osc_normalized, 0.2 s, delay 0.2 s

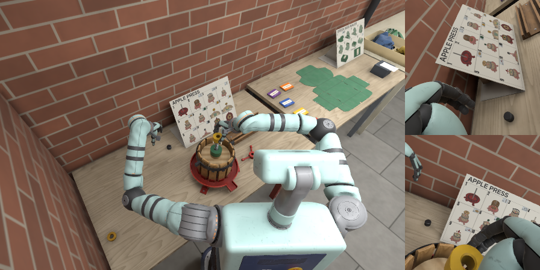R 476 135 303, -13 30 -95, 95 30 -4, 40, tips 13 13 105, 17 65 105, 4 65 105. L 526 423 242, 0 0 -100, -96 29 0, 71, tips 13 3 105, 18 -81 105, 3 -81 105. Base. Camera -179 249 1092, 64 -4 -76, -3 -100 3

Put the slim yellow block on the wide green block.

[-0.004, 0.000, -0.030, 0.000, 0.000, 0.000, 0.40, 0.000, 0.000, 0.000, 0.000, 0.000, 0.000, 0.000, 0.000, 0.000, 0.000, 0.000, 0.000, 0.000, 0.000, 0.000, -0.78, 0.000, 0.000, 0.000, 0.000, 0.000, 0.000, 0.000, 0.000, 0.000, 0.000, 0.000, 0.000]
